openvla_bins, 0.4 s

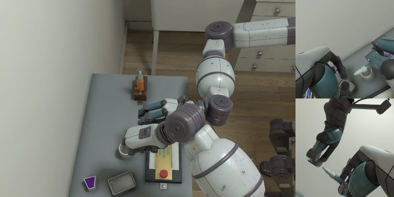R -10 75 1045, -87 31 39, -50 -45 -74, 9, tips 22 40 153, 30 71 154, 6 68 154. L -20 169 991, 0 58 81, 100 4 -2, 0, tips 28 -42 133, 31 -70 135, 9 -56 78. Base. Camera 1054, 0 -59 -81

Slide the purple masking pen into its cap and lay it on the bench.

127 129 127 130 124 123 0 128 128 128 128 128 128 128 128 128 128 128 128 128 128 128 0 128 128 128 128 128 128 128 128 128 128 128 128
